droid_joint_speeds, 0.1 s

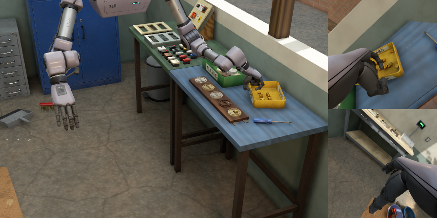R joints 25 25 93 25 -81 1, 592 -425 998, 0 0 -100, 100 0 0, 96, tips 15 -12 123, 26 105 124, 5 106 125, -16 106 122, -40 102 103. L joints 8 21 81 -15 -81 78, 457 527 841, 0 0 -100, -20 -98 0, 13, tips 15 -27 108, 23 -65 110, 5 -43 73, -11 -40 65, -27 -37 59. Torso joints 518. Base. Camera 1955 -669 1820, -78 36 -50, 42 91 0

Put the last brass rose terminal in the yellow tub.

[-0.02, 0.01, 0.02, 0.01, 0.00, 0.01, 0.00, 0.000, 0.000, 0.000, 0.000, 0.000, 0.000, 0.000, 0.000, 0.000, 0.000, 0.000, 0.000, 0.000, 0.000, 0.000, 0.41, -0.65, -0.36, -0.70, -0.21, 0.28, 0.87, 0.000, 0.000, 0.000, 0.000, 0.000, 0.000, 0.000, 0.000, 0.000, 0.000, 0.000, 0.000, 0.000, 0.000, 0.000, 0.000, 0.000, 0.000, 0.00]
